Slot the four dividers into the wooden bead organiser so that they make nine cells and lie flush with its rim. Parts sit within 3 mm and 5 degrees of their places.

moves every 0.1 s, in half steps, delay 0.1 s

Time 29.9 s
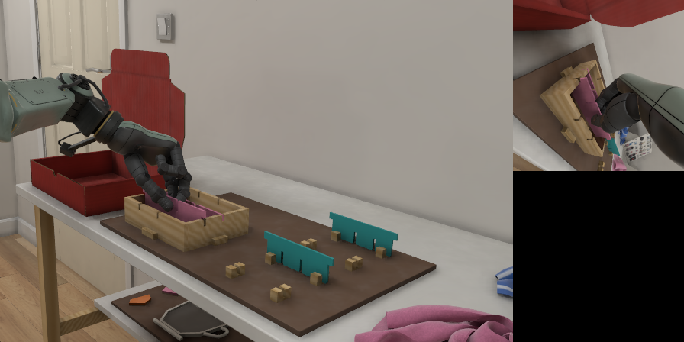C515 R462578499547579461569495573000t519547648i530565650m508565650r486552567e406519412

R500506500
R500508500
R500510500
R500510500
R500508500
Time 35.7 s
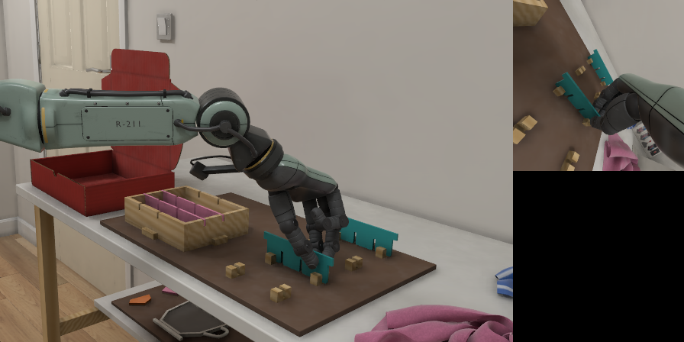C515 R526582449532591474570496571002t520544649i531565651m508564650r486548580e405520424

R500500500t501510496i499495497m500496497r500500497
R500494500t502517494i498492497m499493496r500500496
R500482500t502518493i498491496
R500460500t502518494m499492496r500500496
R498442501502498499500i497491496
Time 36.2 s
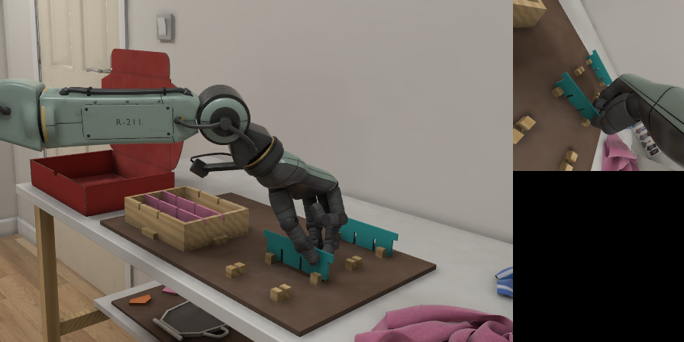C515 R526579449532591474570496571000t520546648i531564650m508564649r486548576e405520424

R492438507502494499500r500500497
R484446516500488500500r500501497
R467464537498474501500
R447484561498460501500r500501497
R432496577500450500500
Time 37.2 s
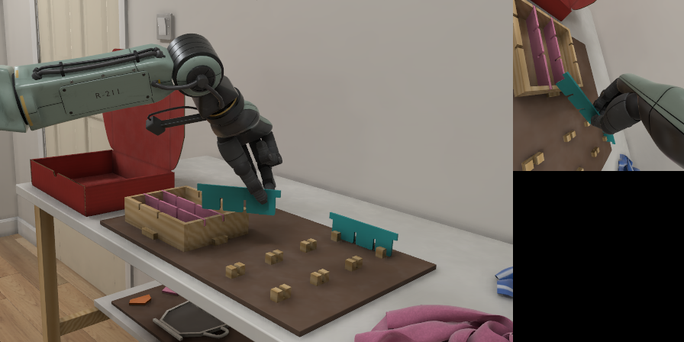C515 R500565480542591500508496600000t519546648i530564650m508564649r486550568e398520420

R424502591501440504500
R425502588501440504500
R425504588503438501500
R427506587503440501500
R434510578501446504500
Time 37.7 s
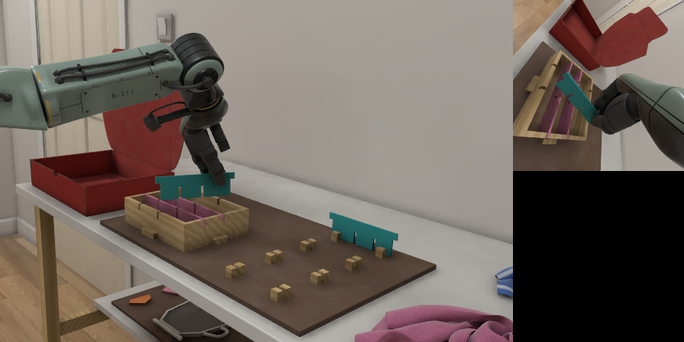C515 R479566505535591522453497588000t519546648i530564650m508564649r486552567e406520423

R445512566501454504500
R465508544501470504500
R483504523501484502500
R493502509
hold
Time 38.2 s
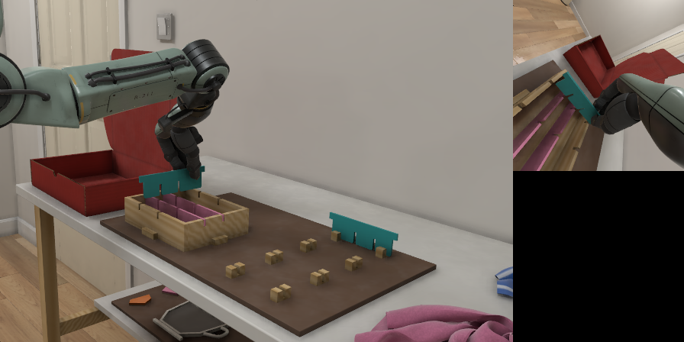C515 R468568518526591531429496571000t519546648i530564650m508564649r486552567e412520428

hold
hold
hold
R500504500501498502500
R500506500501496502500
R500508500
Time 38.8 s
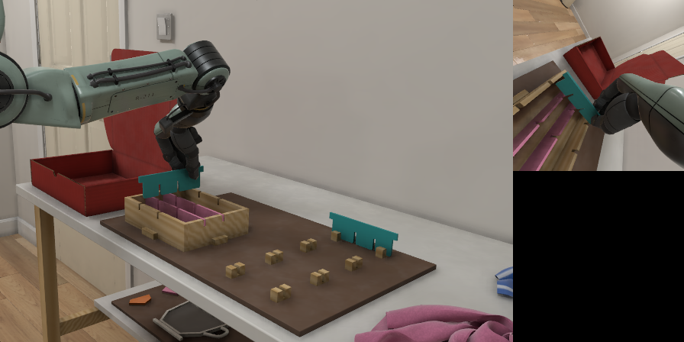C515 R468568518525591532428495570000t519546648i530564650m508564649r486552567e413520428

R500510500498498501500
R500512500
R500510500
R500510500
R500510500
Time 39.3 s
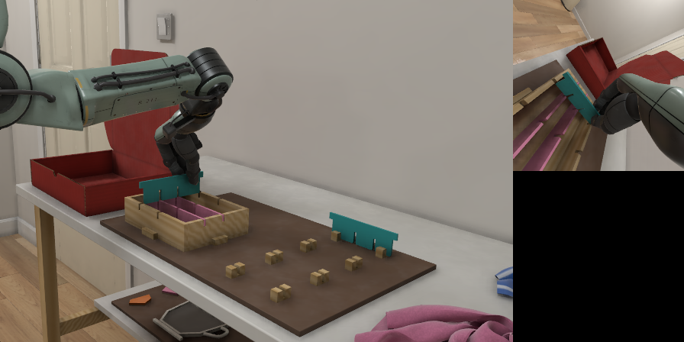C515 R468571519524592532428495569000t519546648i530564650m508564649r486552567e413520429

R498510501
R498510501
R500510500
R500510500
R500510500
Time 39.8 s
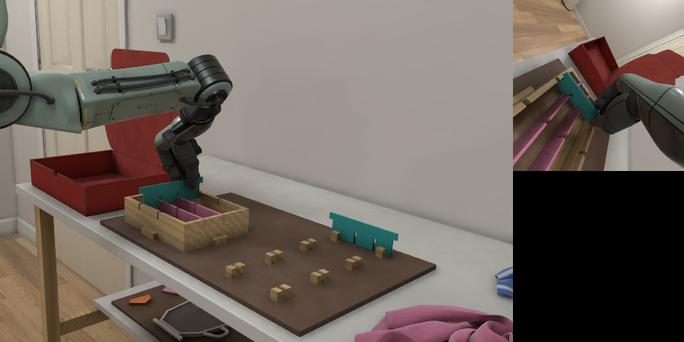C515 R468574519524592532428495569000t519546648i530564650m508564649r486552567e413520428

R500510500
R500510500
R500510500
R500510500
R500510500
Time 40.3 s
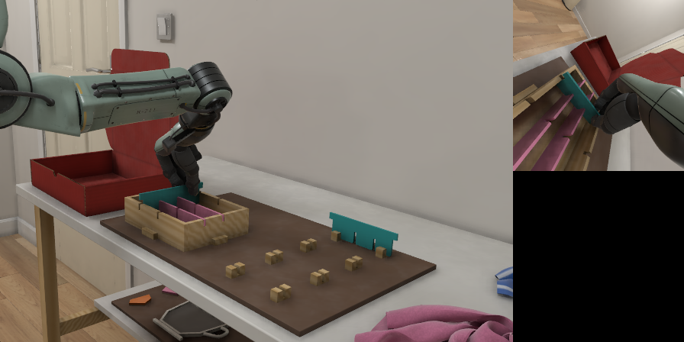C515 R468577519524592532428495569000t519546648i530564650m508564649r486552567e413520429

R500510500
R500510500
R500510500
R500510500
R500510500
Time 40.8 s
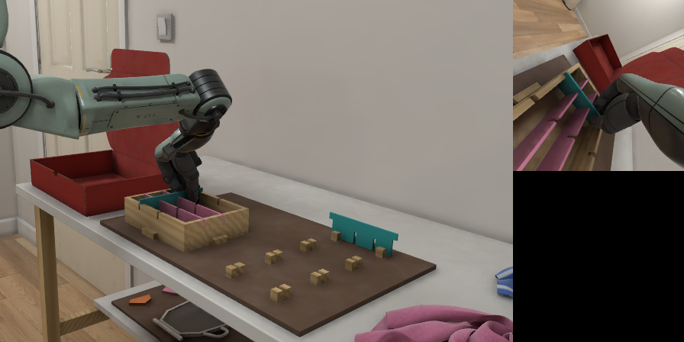C515 R468580519524592532428495569000t519546648i530564650m508564649r486552567e413520429

R500510500
R500508500
hold
hold
R500500500t501509497i500495498m500496498
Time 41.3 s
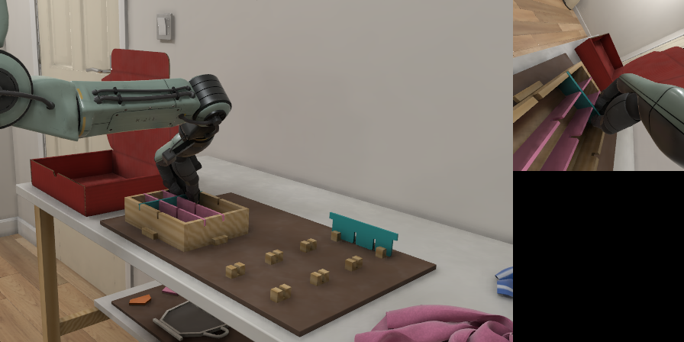C515 R468581519524592532428495569000t519546648i530564650m508564649r486552567e413520429

Rt501500500i500499500m500499500
Rt500499500i500501500m500501500
hold
Rt500500499i499501500m500501500
R500498500t500499500i500501500m500501500
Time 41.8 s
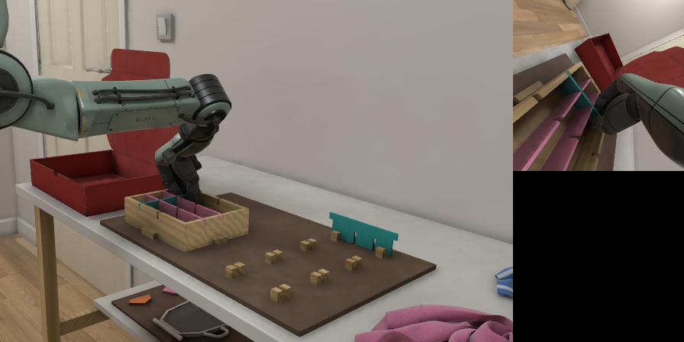C515 R468581519524592532428495569003t519544648i530566650m508565650r486552567e413520429

R500492500t500496500i500505500m500505500r500500501
R500484500t500494501i500506500m500507500r500498505
R500468500t500496500i500505500r500499506
R502456499501502502500t500499500i501502500r500499506
R515460495504508505500t500501500r500499506
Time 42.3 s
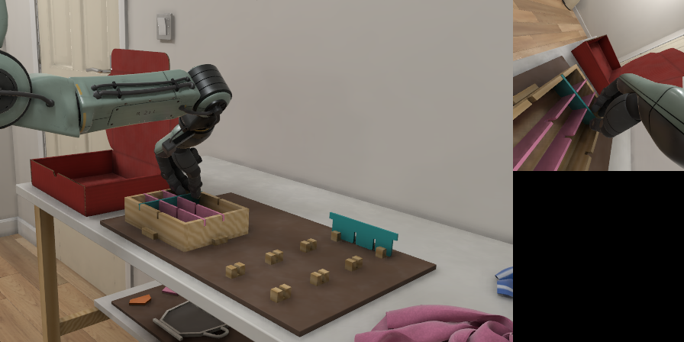C515 R468574518524592532428495569014t519539648i530572650m508572650r486551573e413520428

R534472488508516512500t500499500i501502500m500502500r500498505
R565486479514532523500r500498505
R593496469518548534500i500502500
R610500463517556543500
R616502461514558546500
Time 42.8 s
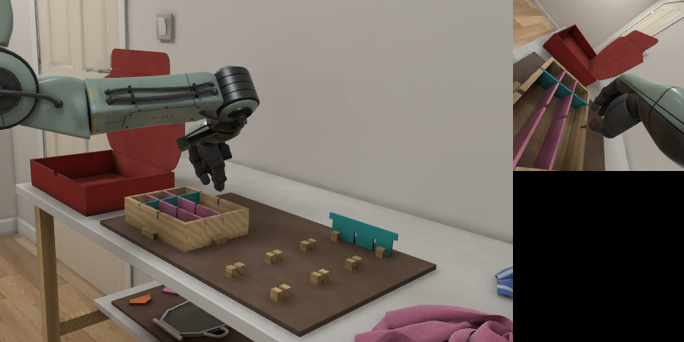C515 R487570512512592538460469586017t519538648i531574650m508574650r486548579e419519429

R618500462508560548500
R618500462505562549500
R618500462498562547500
R618502462491560548500
R617502465487560547500
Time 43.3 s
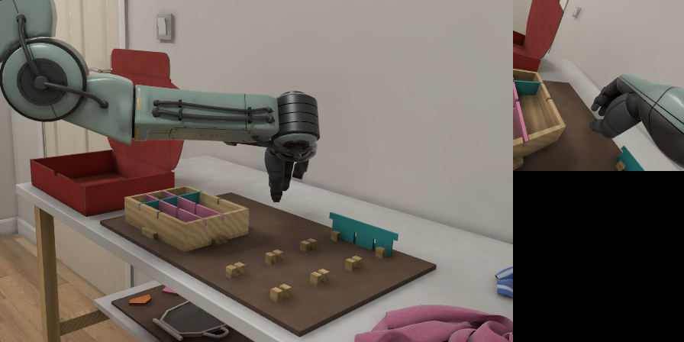C515 R519571501491591540530464588017t519538648i531574650m508574650r486548580e437516431

R613504466484558544500
R600508471481552536500
R581510476482542528500
R550508486487528517500
R525504493492514507500
